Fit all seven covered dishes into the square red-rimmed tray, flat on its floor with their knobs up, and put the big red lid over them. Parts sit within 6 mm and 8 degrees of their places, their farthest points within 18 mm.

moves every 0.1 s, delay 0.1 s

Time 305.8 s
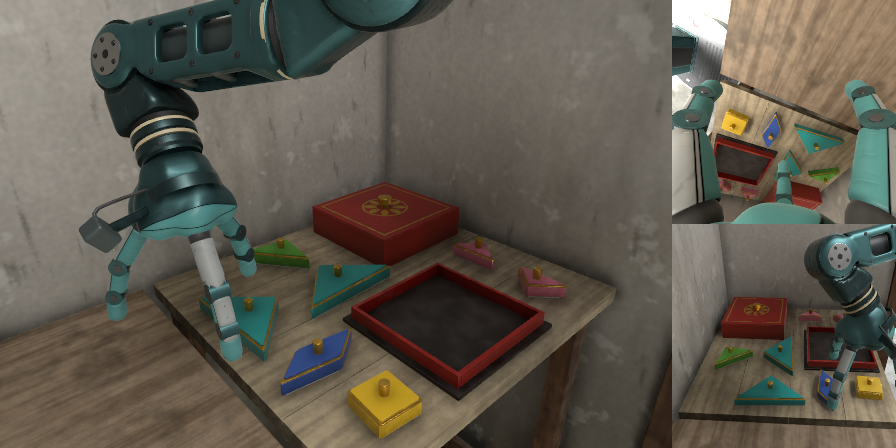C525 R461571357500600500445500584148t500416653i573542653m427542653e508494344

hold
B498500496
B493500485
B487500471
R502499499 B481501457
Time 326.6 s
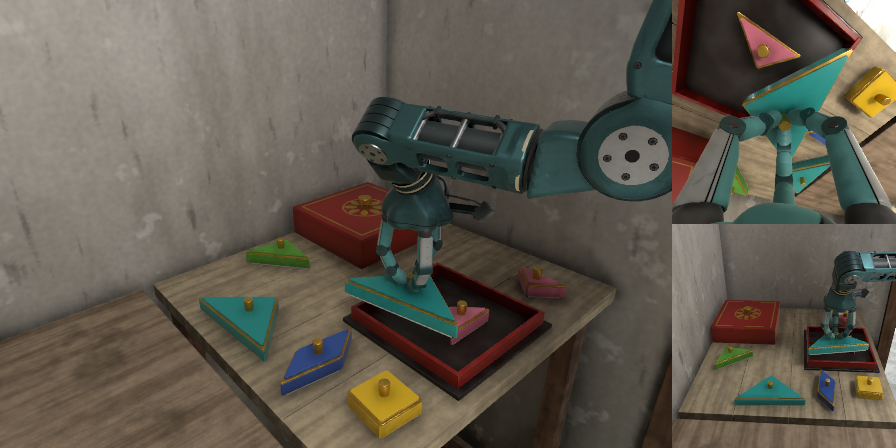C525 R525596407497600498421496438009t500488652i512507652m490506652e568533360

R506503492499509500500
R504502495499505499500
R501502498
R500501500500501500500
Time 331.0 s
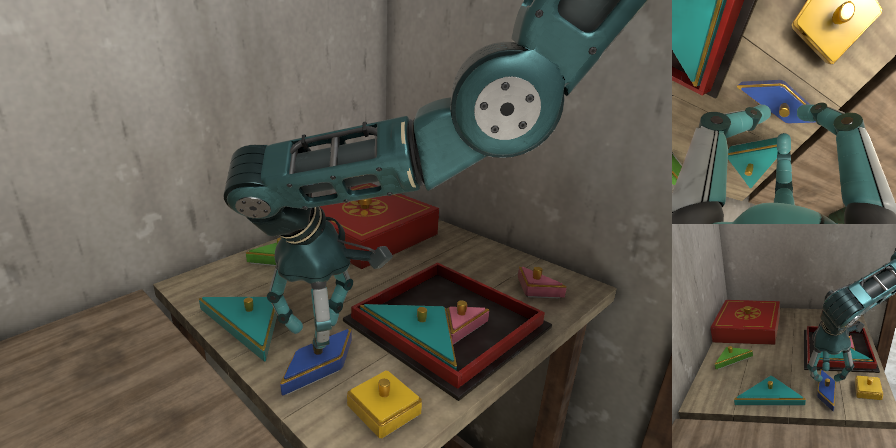C525 R489603389500600500428500431038t500473652i523513652m476514653e536522363

hold
R500502500t500502500i498499500m503498500
R501505499t500504500i496498500m505497500
R501507499
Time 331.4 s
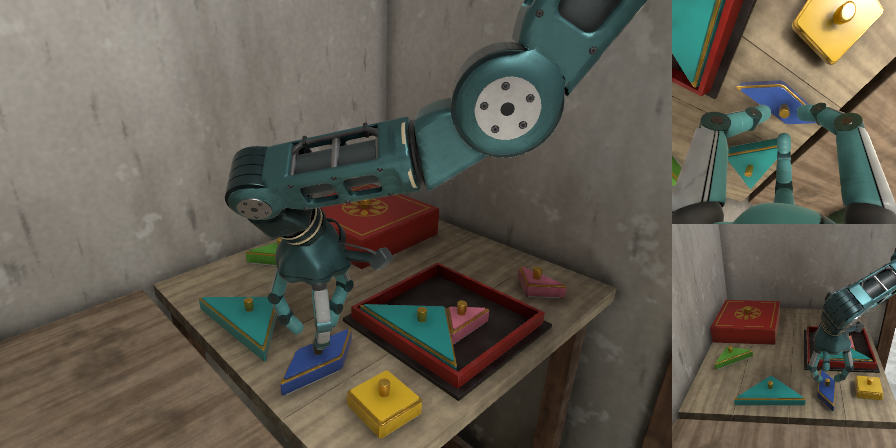C525 R489604389500600500427500431036t500474652i523513652m477513653e536522363

R501509499t500504500i496498500m505497500
R500511500t500504500i496498500m505497500
R500511500t500504500i496498500m505497500
R500508500t500504500i496498500m505497499
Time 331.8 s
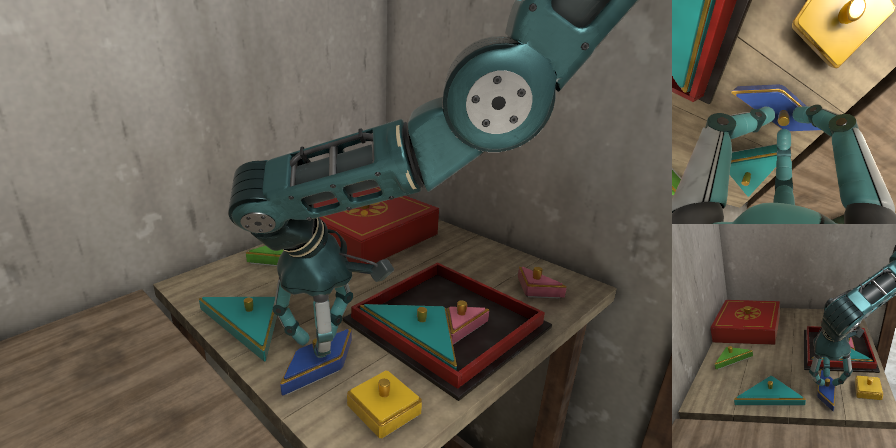C525 R489608389500600500428500431024t500479652i518510652m483510653e534521363

R500505500t500504500i496498500m505497499
R501503500t500504500i496498500m505497500
Rt500504500i496498500
Rt500504500i496498500m499500500
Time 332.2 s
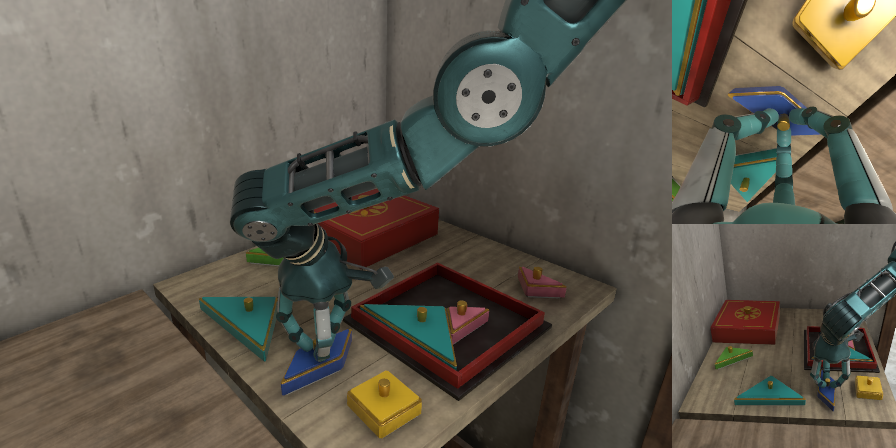C525 R489611389500600500428500431014t500484652i514508652m488507653e532520364

Rt500499500i498499500
Rt500502499i496498498m505497498
R500499500t500506497i492496495m510494495
R499494500t500504498i496498497m506496497
R500488500t500504498i495497497m506497497
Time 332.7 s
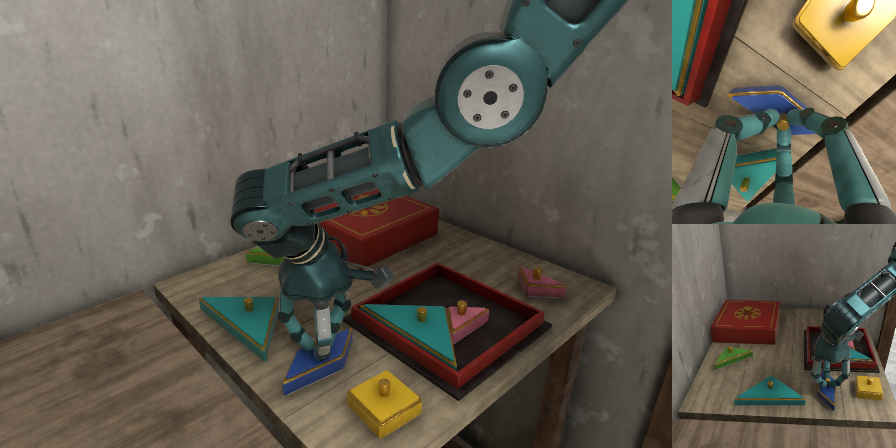C525 R489610389500600500428500431011t500485652i512507652m490506652e533520364

R504483500t500505498i494496497m506496497
R509479501500499500500m507496497
R521477501500498500500t500507497i493495496m508495496
R533478502500498500500i492495496m509494495
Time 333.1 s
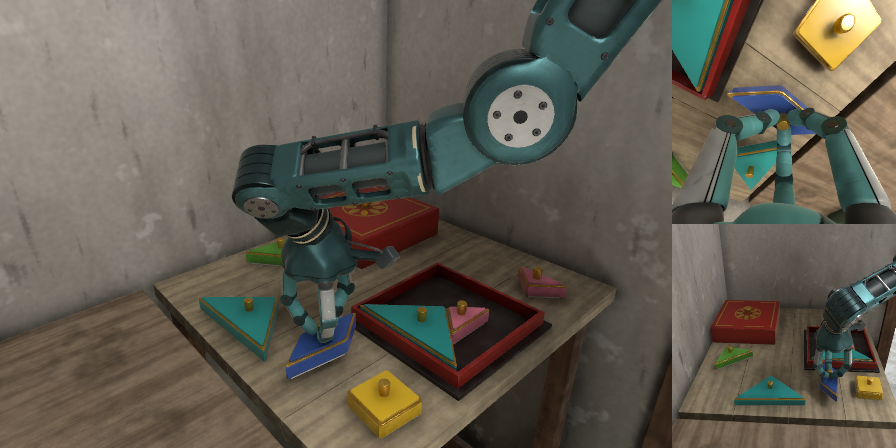C525 R492602389500600500428500430011t500485652i512507652m490506652e539524362

R544480502500497500500t500508496i491494495m510494494
R550482502500496500500i491494495m510494494
R552487502500496500500i491494495m510494494
R551492503501497500500i491494494m510494494
